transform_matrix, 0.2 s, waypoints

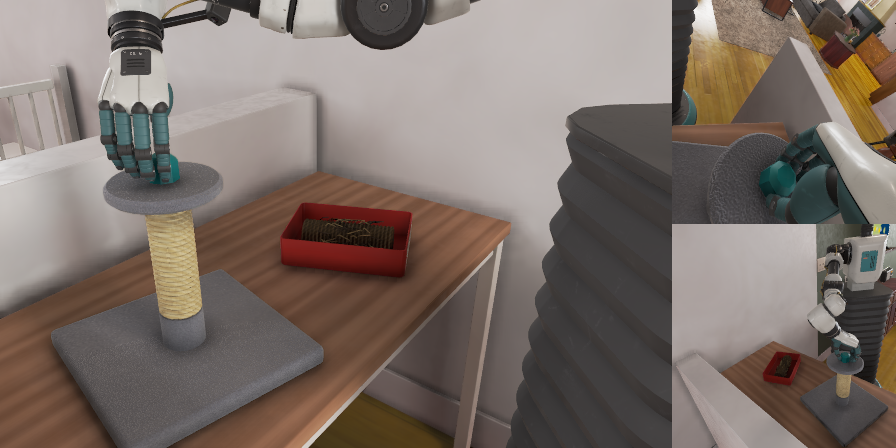R 588 -259 297, -1 0 -100, -8 100 0, 29, tips 15 25 124, 21 71 126, 4 68 125, -12 65 121, -28 66 109. Base. Camera 455 419 536, -12 -89 -44, -99 12 1
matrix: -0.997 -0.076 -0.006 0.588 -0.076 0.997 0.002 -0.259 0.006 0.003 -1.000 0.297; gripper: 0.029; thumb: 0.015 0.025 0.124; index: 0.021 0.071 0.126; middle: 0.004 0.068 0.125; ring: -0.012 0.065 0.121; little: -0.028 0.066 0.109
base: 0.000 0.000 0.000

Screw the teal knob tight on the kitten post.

matrix: -0.998 0.059 -0.003 0.588 0.059 0.998 0.000 -0.258 0.003 0.000 -1.000 0.298; gripper: 0.014; thumb: 0.017 0.047 0.117; index: 0.020 0.055 0.121; middle: 0.004 0.061 0.123; ring: -0.013 0.064 0.121
